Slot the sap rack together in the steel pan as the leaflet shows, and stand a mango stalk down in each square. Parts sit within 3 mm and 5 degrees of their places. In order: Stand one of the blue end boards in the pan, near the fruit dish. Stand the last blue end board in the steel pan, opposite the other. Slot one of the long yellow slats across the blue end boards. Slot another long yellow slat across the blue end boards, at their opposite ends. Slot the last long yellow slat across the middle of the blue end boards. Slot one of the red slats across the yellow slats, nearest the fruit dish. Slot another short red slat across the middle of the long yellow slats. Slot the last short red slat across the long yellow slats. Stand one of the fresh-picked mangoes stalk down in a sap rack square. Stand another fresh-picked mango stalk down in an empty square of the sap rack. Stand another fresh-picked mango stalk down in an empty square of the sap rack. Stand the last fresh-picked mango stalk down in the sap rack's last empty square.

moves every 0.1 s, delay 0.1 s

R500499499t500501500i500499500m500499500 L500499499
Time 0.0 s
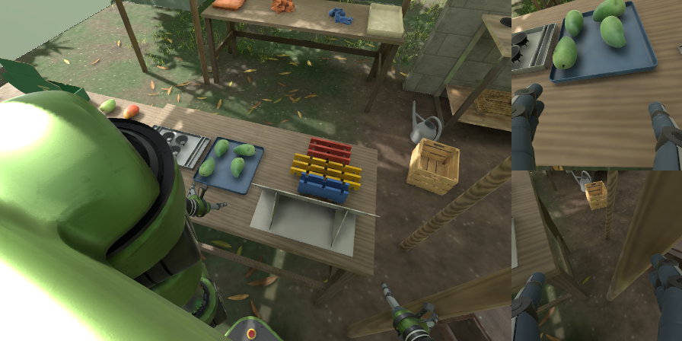C552 R620716284549566556577498436126t500425646i512574647m488574647e537657195 L453717383512566574588527461126t500575645i512426647m488426647e470658273 E541553

R498497498t500509500i500491500m500491500 L502497501
R495493497499501501500t500512500i500488500m500488500 L506493505499501500500
R486489492498501503500t500511500i500489500m500489500 L514484513498502500500
R474486486496502505500t500510499i500490499m500490499 L523474522496503499500
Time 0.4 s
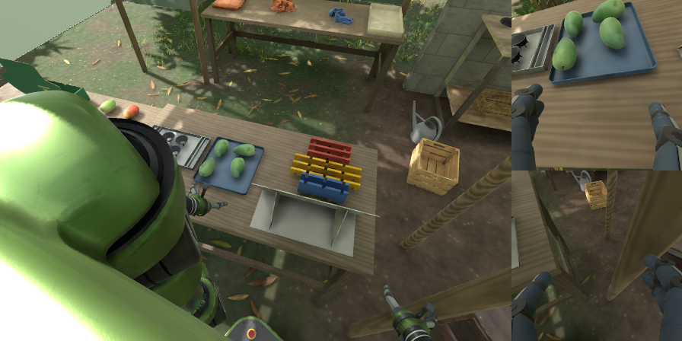C552 R620716284549567556576498436115t500433646i512565647m488565647e537656195 L454716383513566574588527461126t500575645i512426647m488426647e470658273 E541553

R460485479494503507500t500511500i500489500m500489500 L532464528495503499500
R451485474492504508500t500511500i500489500m500489500 L539458531494504499500
R446486472491505509500t500512500i500488500m500488500 L544454531494505499500
R444487470491505510500t500511500i500489500m500489500 L547452529494505499500
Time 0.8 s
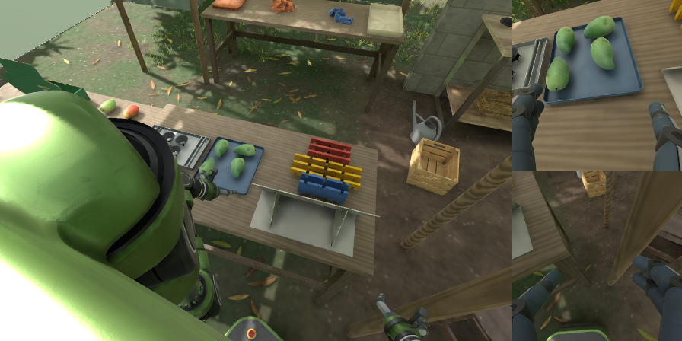C552 R609711278546573550574499433089t500446646i512552647m488552647e529654188 L463706392515570570587525457126t500575645i512426647m488426647e467658278 E541553

R446487472492504509500t500511500i500489500m500489500 L549452525494505498500
R451487473493504509500t500511500i500488500m500488500 L550452522495505498500
R461488478494503507500t500512500i500488500m500488500 L552452517495506498500
R472490484496502506500t500512500i500488500m500488500 L553452512496507498500
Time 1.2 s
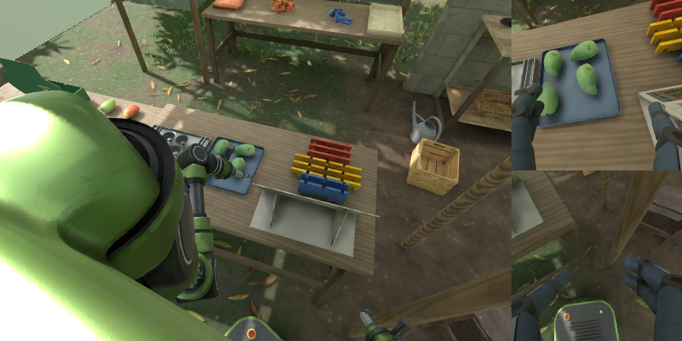C552 R589707268539583539570500429058t500461646i512537647m488537647e520648174 L482689402520575563584520450126t500575645i512426647m488426647e466657289 E541553

R483493490t500512500i500488500m500488500 L555452505496507497500
R492496495499501502500t500506500i500495500m500495500 L556454498496507497500
Rt500509497i500493498m500493498 L556456488497507496500
Rt500505500i500496500m500496500 L555459479498507496500
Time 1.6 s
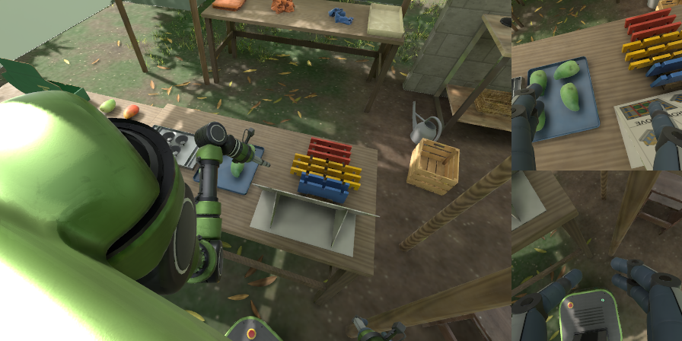C552 R583704265537586536569501428036t500473646i512526647m488526647e519645168 L498675403526577558581515444126t500575645i512426647m488426647e468656299 E541553

Rt500507498i500494499m500494499 L552464468499508495500
Rt500515495i500488497m500488497 L549469459500508494500
Rt500503500i500498500m500498500 L544475450501508494500
Rt500508498i500493498m500493498 L539481443502508493500
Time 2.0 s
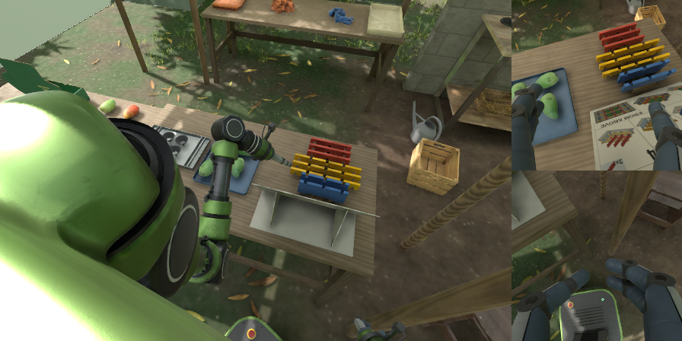C552 R583704265537586536569501428014t500486642i512517645m488517645e519644167 L518662393536576554576510436126t500575645i512426647m488426647e471655299 E541553

Rt500492503i500504502m500504502 L534486437503507493500
L529492434503507492500
L525496432503507492500
Rt500497501 L521500430503507492500
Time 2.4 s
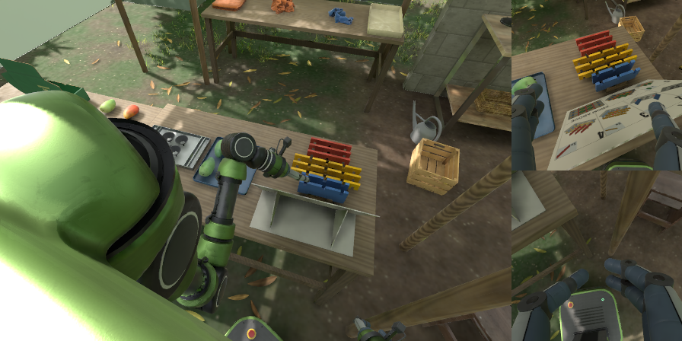C552 R583704265537586536569501428021t500480645i512519646m488519646e519645168 L529657372546571553571506430126t500575645i512426647m488426647e470658285 E541553

L517503429504507491500
Ri500501500m500501500 L514506428504506491500
L510508431504506491500
L507509434503506492500
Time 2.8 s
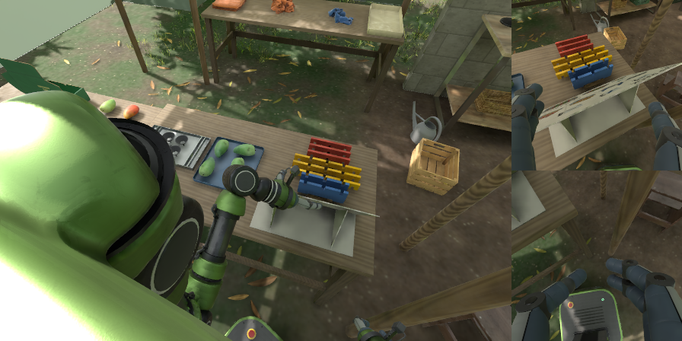C552 R583704265537586536569501428024t500479645i512520647m488520647e519645168 L535658349556564553567503426126t500575645i512426647m488426647e462657264 E541553

L504509446503505493500
L503508460502503495500
L501505476501502496500
hold
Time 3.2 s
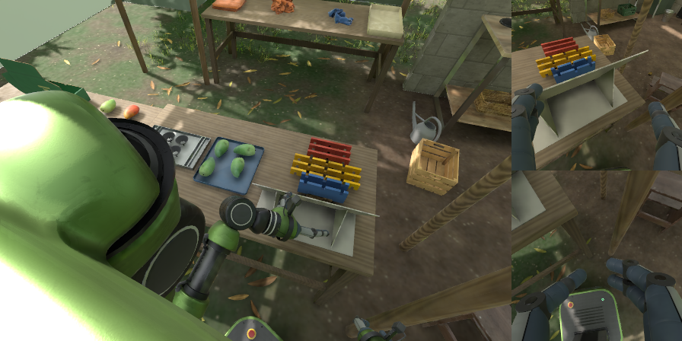C552 R583704265537586536569501428025t500479645i512520647m488520647e519645168 L537661333562559552563501423126t500575645i512426647m488426647e450651246 E541553

L500501497
hold
hold
hold
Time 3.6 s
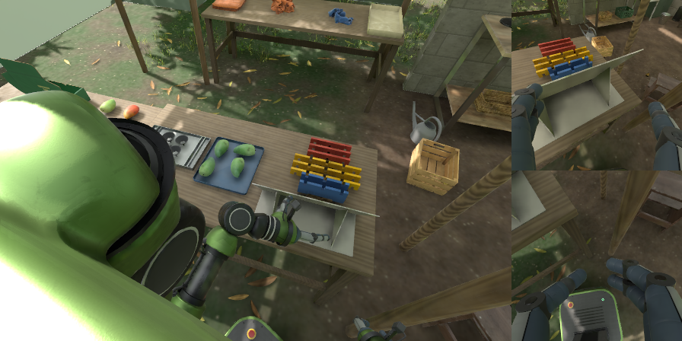C552 R583704265537586536569501428025t500479645i512520647m488520647e519645168 L537661330564557551563500422126t500575645i512426647m488426647e447649243 E541553

hold
B500504501
B501510504
B502518507
L498500503500500500500 B503525510
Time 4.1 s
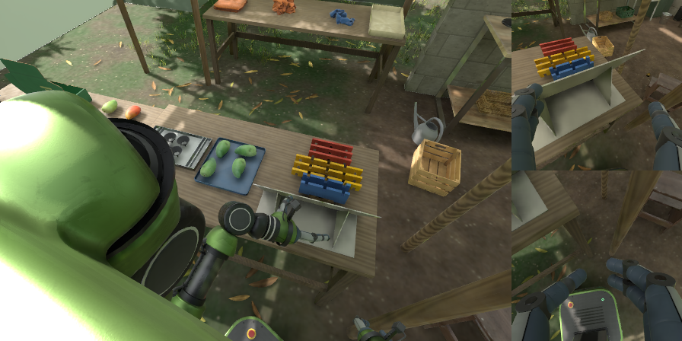C552 R583704266536586536569501428025t500479645i512520647m488520647e518645169 L537661331564557551563500422126t500575645i512426647m488426647e447649244 E541553

B503532512
B504539514
B505545516
B505550519
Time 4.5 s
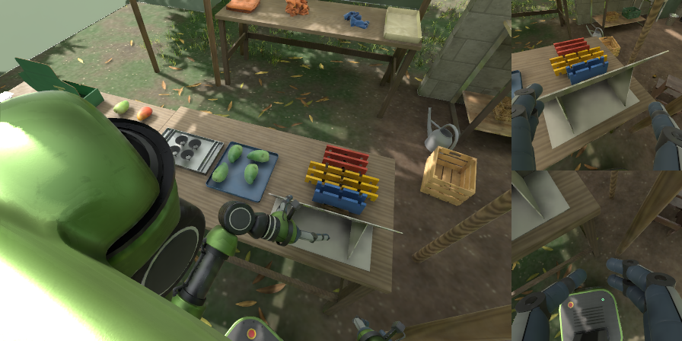C552 R583704266536586536569501428025t500479645i512520647m488520647e518645168 L537661331564557551563500422126t500575645i512426647m488426647e447649244 E541553

B505555521
B505560523
L498500500 B506564524
B506567525
